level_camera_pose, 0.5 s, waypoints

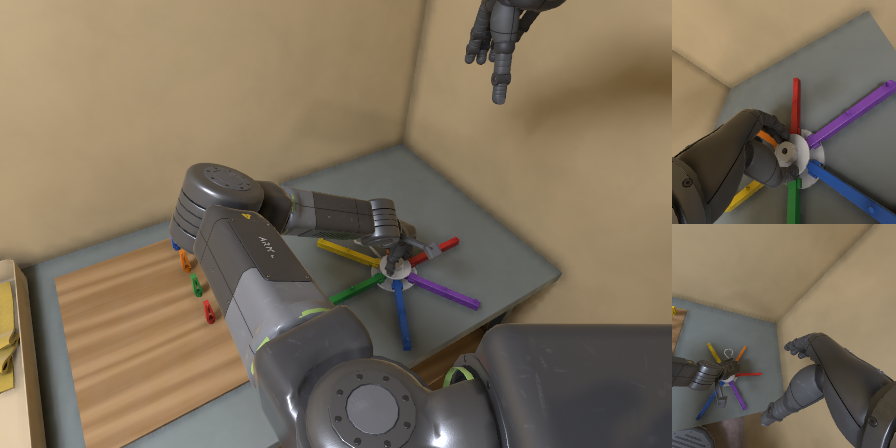R 205 236 537, 0 100 -1, -2 1 100, 96, tips 15 -12 123, 21 106 124, 4 106 125, -13 107 122, -28 104 102. L 159 699 614, 0 100 1, -53 1 -85, 42, tips 15 -18 124, 23 -76 126, 7 -75 125, -10 -41 66, -22 -39 60. Base. Camera 741, 3 69 72, 100 -4 0
R551559384500600499498501600096t500500500i500500500m500500500r500500500l500500500 L540675404500600501447501415042t500500500i500500500m500500500r500500500l500500500 B500500500

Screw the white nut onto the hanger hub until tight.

L540675404499600501548501413042t500501500i500499500r500500499l500500499
